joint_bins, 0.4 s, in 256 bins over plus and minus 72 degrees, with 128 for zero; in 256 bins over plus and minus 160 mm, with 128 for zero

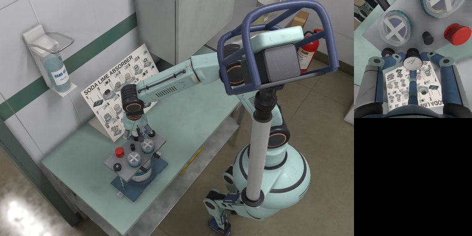R joints -44 18 91 -15 62 22, 391 327 246, 12 -5 -99, 88 47 8, 37, tips 0 -27 146, 23 13 146, -23 14 146. Torso joints 247. Base. Camera -167 767 1283, 37 -47 -80, -78 -62 0

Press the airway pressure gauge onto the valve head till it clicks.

128 129 129 128 126 128 40 128 128 128 128 128 128 128 128 128 128 128 128 128
